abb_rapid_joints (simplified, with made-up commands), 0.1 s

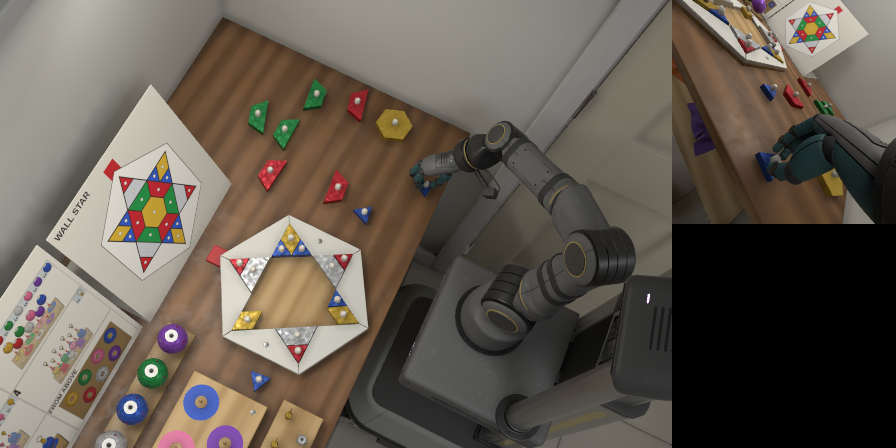R joints 9 -14 -44 134 35 50 -95, 298 -173 31, 0 0 -100, 94 35 0, 13, tips 13 27 104, 20 52 106, 6 51 106. Torso joints 383. Base. Camera 324 559 1461, 7 -37 -93, -90 -43 11
MoveAbsJ [9.4,-13.8,-44.4,134.4,34.7,50.0,-95.5], v10, fine, tool0;
g_MoveTo 12.5;
Set_thumb [13.1,26.8,104.5];
Set_index [19.7,52.5,105.6];
Set_middle [5.6,51.3,105.6];
Set_torso [383.5];
Set_base [0.0,0.0,0.0];

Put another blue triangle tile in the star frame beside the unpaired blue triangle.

MoveAbsJ [9.3,-13.6,-44.6,134.6,35.1,49.8,-96.0], v20, fine, tool0;
g_MoveTo 3.9;
Set_thumb [13.1,30.8,104.5];
Set_index [19.7,47.0,105.6];
Set_middle [5.6,45.3,105.6];
Set_base [-0.2,0.0,0.0];
